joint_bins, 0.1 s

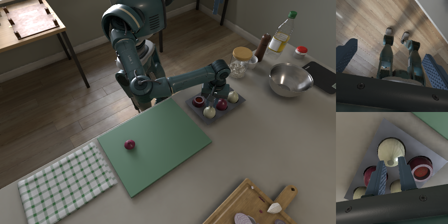R joints 70 48 -66 90 -103 99 -64, 506 -276 1008, 0 0 -100, -97 -22 0, 21. L joints 126 43 -96 108 121 -99 66, 381 163 1230, 0 0 -100, 0 -100 0, 110. Torso joints 467. Base. Camera 556 -894 1748, -23 54 -81, 92 39 0

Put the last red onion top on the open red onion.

125 142 131 140 132 127 125 61 128 128 128 128 128 128 128 255 128 128 128 128
